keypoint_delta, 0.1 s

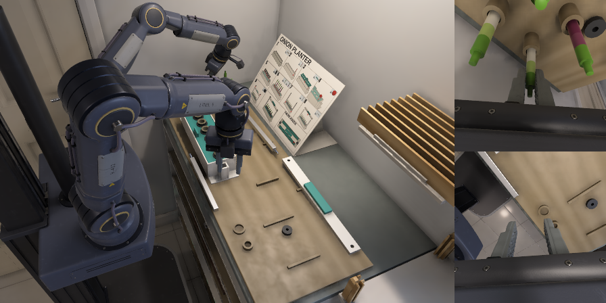R 6 640 614, 0 100 0, 99 0 -15, 38. L -76 758 1239, -38 91 15, -39 0 -92, 12. Base. Camera 854, 0 69 73, 100 0 0

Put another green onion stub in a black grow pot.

R500500500 L500486500502500504498500496 B500500500
